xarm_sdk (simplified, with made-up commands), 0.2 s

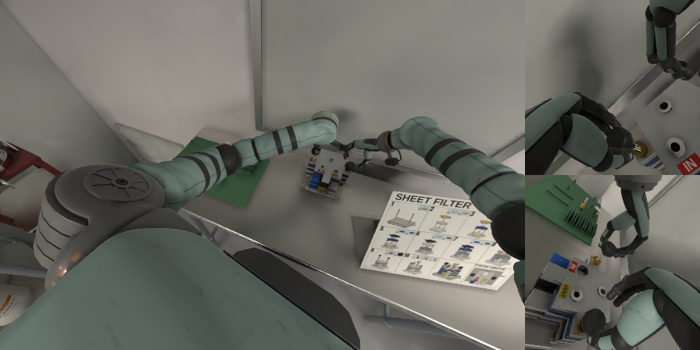R 590 -13 190, 0 0 -100, 28 96 0, 45, tips 13 10 104, 18 67 105, 3 68 105. L 573 120 184, 0 0 -100, -97 -23 0, 26, tips 13 -20 104, 18 -57 105, 3 -58 105. Base. Head 33 54. Camera 58 40 674, 50 32 -81, 54 -84 0
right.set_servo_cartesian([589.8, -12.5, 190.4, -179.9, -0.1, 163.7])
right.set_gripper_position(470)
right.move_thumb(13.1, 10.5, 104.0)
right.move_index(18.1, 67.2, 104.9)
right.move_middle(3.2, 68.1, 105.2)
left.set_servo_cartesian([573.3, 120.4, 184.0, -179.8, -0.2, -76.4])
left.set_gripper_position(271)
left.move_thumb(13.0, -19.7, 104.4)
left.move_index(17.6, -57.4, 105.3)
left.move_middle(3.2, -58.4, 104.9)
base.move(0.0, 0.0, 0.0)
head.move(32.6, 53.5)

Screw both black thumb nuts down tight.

right.set_servo_cartesian([589.9, -12.3, 190.4, -179.9, -0.1, 163.7])
right.set_gripper_position(472)
right.move_middle(2.9, 68.3, 105.4)
left.set_servo_cartesian([572.9, 119.6, 182.3, -179.8, -0.2, -76.4])
left.set_gripper_position(116)
left.move_thumb(13.9, -36.2, 100.4)
left.move_index(17.0, -46.9, 102.5)
left.move_middle(3.6, -52.2, 103.1)
head.move(32.5, 53.5)
